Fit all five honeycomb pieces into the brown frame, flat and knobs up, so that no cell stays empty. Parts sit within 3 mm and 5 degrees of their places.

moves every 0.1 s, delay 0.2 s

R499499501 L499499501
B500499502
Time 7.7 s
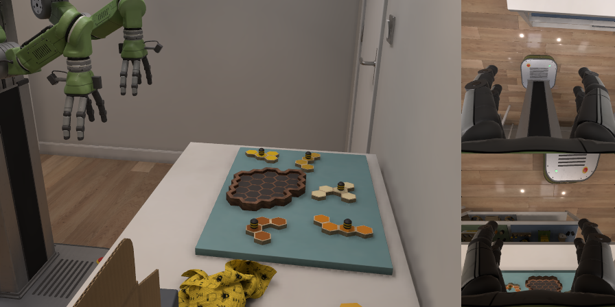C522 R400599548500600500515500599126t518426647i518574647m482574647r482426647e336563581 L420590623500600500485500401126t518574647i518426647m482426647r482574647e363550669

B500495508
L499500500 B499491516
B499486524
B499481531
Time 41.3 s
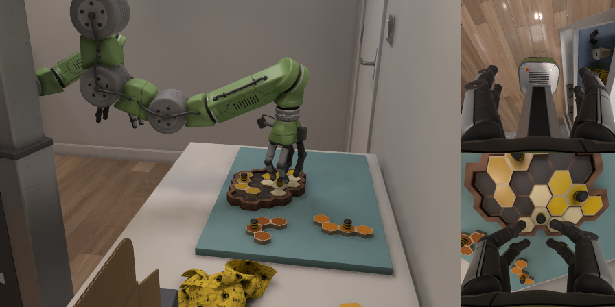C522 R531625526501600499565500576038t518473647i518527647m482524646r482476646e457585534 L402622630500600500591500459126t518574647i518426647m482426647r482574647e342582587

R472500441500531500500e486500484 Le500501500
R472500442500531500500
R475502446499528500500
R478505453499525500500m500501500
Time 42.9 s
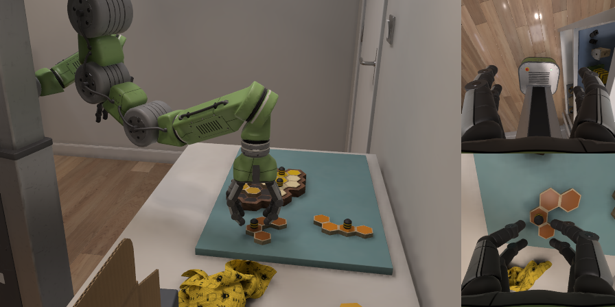C522 R509629479500600500600500500040t518472647i518528647m482528646r482472646e447588519 L402622630500600500591500459126t518574647i518426647m482426647r482574647e342583587

R499505500t500506500i500495500m500495500r500505500
R500511500t500511500i500489500m500490500r500511500
R500511499t500512500i500488500m500489500r500511500
R500509499t500505500i500489500m500489500r500511500
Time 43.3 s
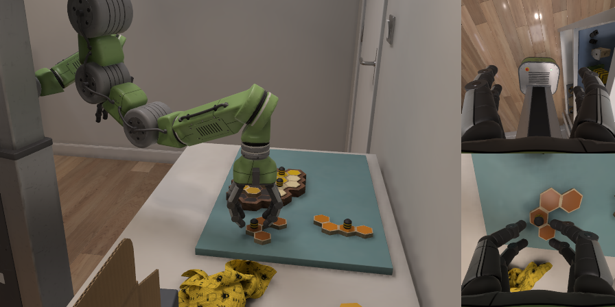C522 R509631479500600500600500500034t518476647i518526647m482525646r482475646e447589520 L402622630500600500591500459126t518574647i518426647m482426647r482574647e342583587

R499506500t500505500i500495500m500496500r500505500
Ri500499500m500496500r500504500
Rt500507497i500491496m500493497r500507497
R499498500t500516492i500476488m500479490r500521489
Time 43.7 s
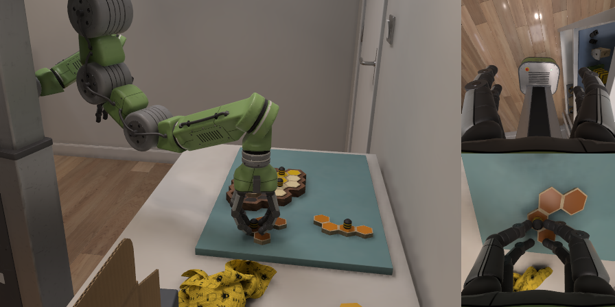C522 R510634479500600500600500500015t518484647i518516647m482515646r482486646e447591520 L402622630500600500591500459126t518574647i518426647m482426647r482574647e342583587

R499495500t500521489i500467482m500472485r500528484
R499492500t500519491i500471485m500481490r500519490
R500486502501497500500m500483491r500517491
R501480506501492500500t500518492i500473487m500484492r500516492
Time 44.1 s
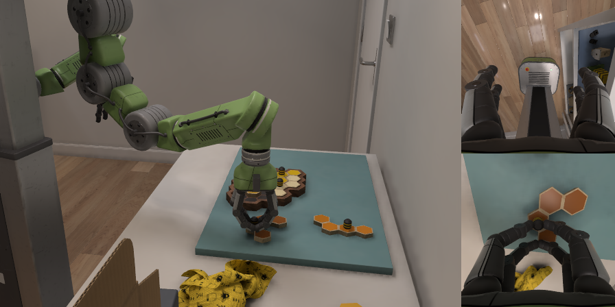C522 R510633479500600499600500500012t518487646i518514646m482505642r482495642e447591520 L402622630500600500591500459126t518574647i518426647m482426647r482574647e342583587

R502478512500481500500t500517493i500474488m500485493r500515493
R503480518500470500500t500516493i500475489m500486493r500514493
R505485522500464500500i500476489m500487493
R506492523500461500500t500514493i500478490m500489494r500512494
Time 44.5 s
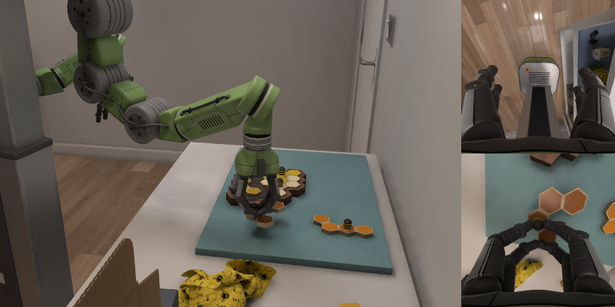C522 R511625483500600500598500521012t518487646i518514646m482506643r482495643e448587520 L402622630500600500591500459126t518574647i518426647m482426647r482574647e342583587

R506497523500460500500t500513494i500480491m500490495r500510495
R505499524500461500500t500512495i500481492m500491496r500509496
R505499524501461500500m500492496
R505499523501461500500
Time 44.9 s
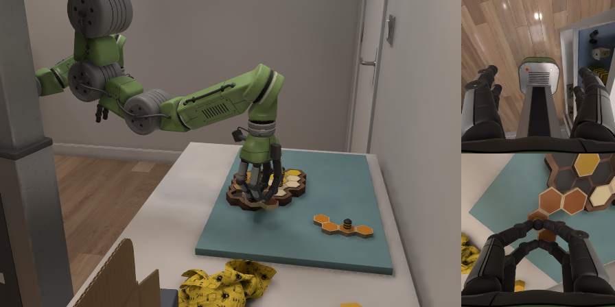C522 R513622493500600500569500572012t518486646i518514646m482506643r482495643e447583524 L402622630500600500591500459126t518574647i518426647m482426647r482574647e342583587

R505499523500461500500i500482492r500508496
R505499524500461500500t500512495
R505499523500461500500
R505499523501461500500i500482493m500493497
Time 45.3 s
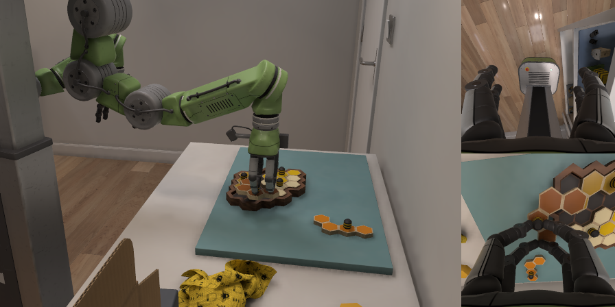C522 R516622504500600500516500599012t518486646i518514646m482506643r482495643e446580528 L402622630500600500591500459126t518574647i518426647m482426647r482574647e342583587

R505499523501462500500
R505498523500462500500
R504498521500465500500
R504498518500469500500t500511496i500483493r500507497
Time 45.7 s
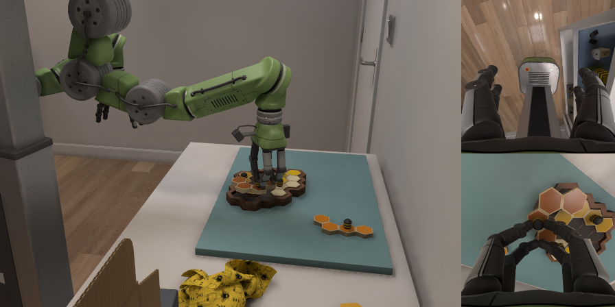C522 R519622516499600500451500587012t518486646i518515647m482506643r482495643e446577532 L402622630500600500591500459126t518574647i518426647m482426647r482574647e342583587

R503498514500476500500
R501498510501484500500
R500498505501491500500i500484493m500494497r500506497
R500498502500495500500t500510496i500485494m500495498r500505498
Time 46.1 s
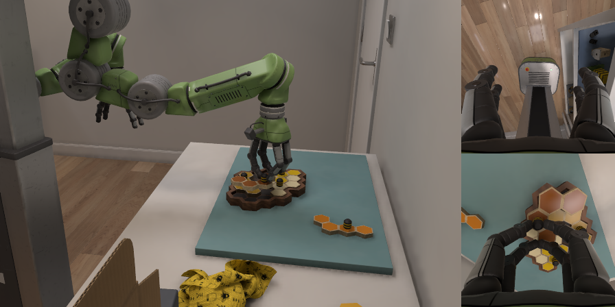C522 R521622522499600499424500565013t518486647i518514647m482506643r482495643e447576533 L402622630500600500591500459126t518574647i518426647m482426647r482574647e342583587

R499499500
R498500500t500509496i500486494m500496498r500504498
R499501500
R499501499
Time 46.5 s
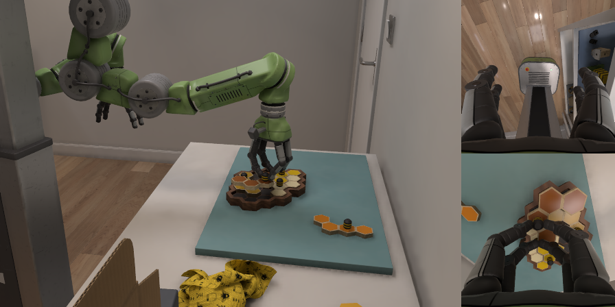C522 R521621523499600499420499560013t518486647i518515647m482507643r482494643e447575534 L402622630500600500591500459126t518574647i518426647m482426647r482574647e342583587

R499500499
Rt500511495i500484493m500494497r500506497
Ri500483493m500493497r500507497
Rt500512495m500492497
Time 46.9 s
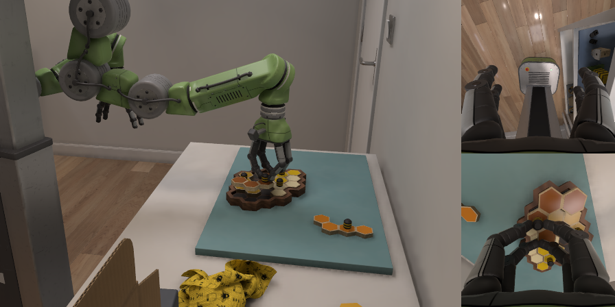C522 R521622523499600499420499560013t518486646i518514646m482507643r482494643e447575534 L402622630500600500591500459126t518574647i518426647m482426647r482574647e342583587

Ri500481492m500491496r500509496
R499503500t500513495
R499508500t500512495
R499510500i500482492m500492496r500508496
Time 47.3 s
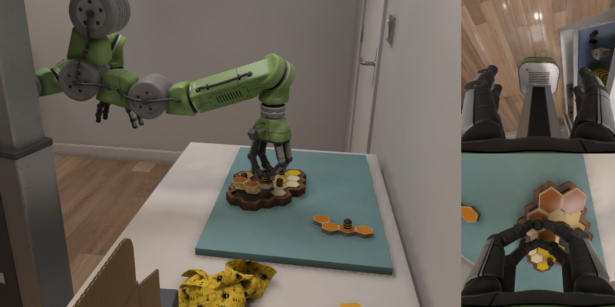C522 R521622523499600499420499560012t518486646i518514646m482506643r482495643e447575534 L402622630500600500591500459126t518574647i518426647m482426647r482574647e342583587

R499510500
R499510500
R498508500i500483493m500493497r500507497
R498507500
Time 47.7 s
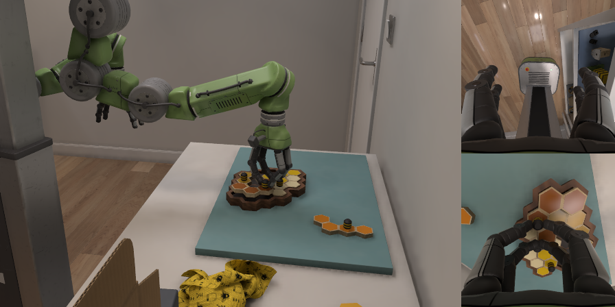C522 R521628523499600499420499560012t518486646i518514646m482506643r482495643e447578534 L402622630500600500591500459126t518574647i518426647m482426647r482574647e342583587

R499506500
R499504499
R499503499
hold
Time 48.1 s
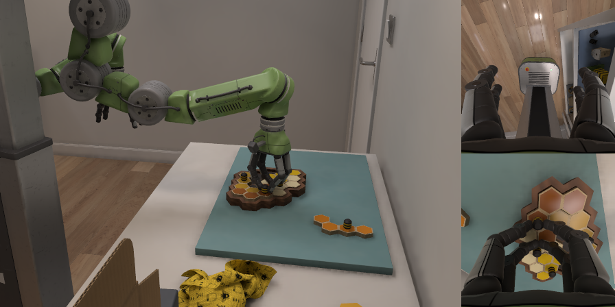C522 R521630523499600499420499560012t518486646i518514646m482506643r482495643e446580534 L402622630500600500591500459126t518574647i518426647m482426647r482574647e342583587

Rt500511496
Rm500494497
Ri500484493
R498499500501500500500t500508497i500488495m500495498r500505498
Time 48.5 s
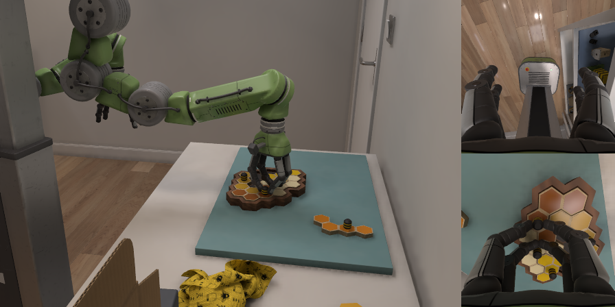C522 R521631523499600499420499560013t518486647i518514646m482506643r482495643e446580534 L402622630500600500591500459126t518574647i518426647m482426647r482574647e342583587

R498500500t500503499i500496499m500498499r500502499
Rt500499500i500501500m500501500r500499500
R499499499t500499500i500501500m500501500r500499500
R499498499t500498500i500501500m500502500r500498500
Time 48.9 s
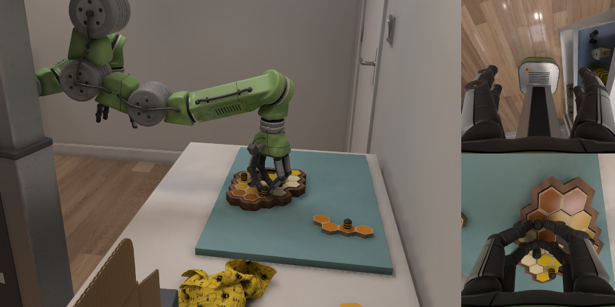C522 R521631523499600500420499560014t518485647i518515647m482507644r482494644e446580534 L402622630500600500591500459126t518574647i518426647m482426647r482574647e342583587

R499495500t500498500i500502500m500502500r500498500
R499491500t500495500i500505500m500507501r500492501
R499486499t500490500i500510500m500515502r500484502
R501483497500497500500t500490499i500510499m500516502r500483502
R511487488500488500500t500494500i500507500m500512502
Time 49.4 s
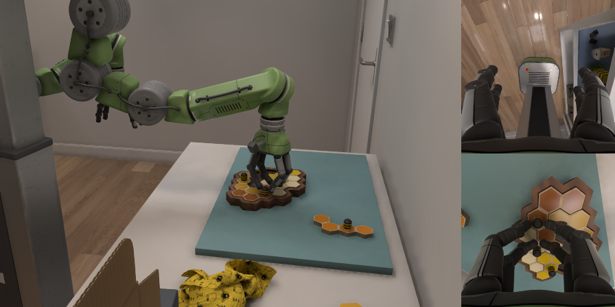C522 R521629523499600500420499560021t518482647i518518647m482511644r482490644e446579534 L402622630500600500591500459126t518574647i518426647m482426647r482574647e342583587

R522495478500479500500m500507501r500493501
R534499467500468499500i500501500
R542500460501460499500
R545499457501457499500
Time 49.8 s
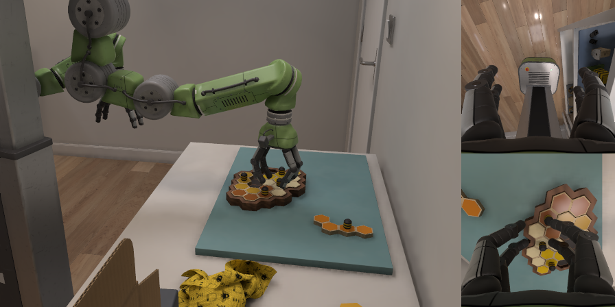C522 R528625517498600500408499539039t518472647i518528647m482527646r482474646e457573530 L402622630500600500591500459126t518574647i518426647m482426647r482574647e342583587

R544499457500457498500
R540501460500461497500
R535503465500465497500
R527504473500473498500
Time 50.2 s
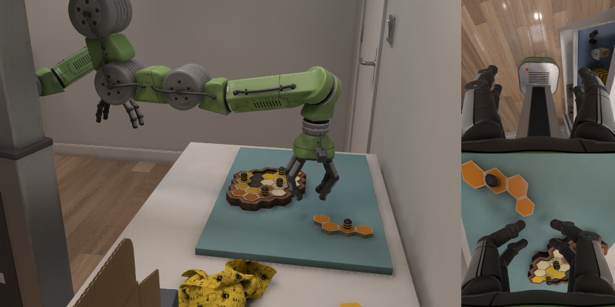C522 R546625501498600501401498484039t518472647i518528647m482528646r482473646e473565522 L402622630500600500591500459126t518574647i518426647m482426647r482574647e342583587

R519504481499481498500
R511503489499489498500
R504501495500495498500
R501500498
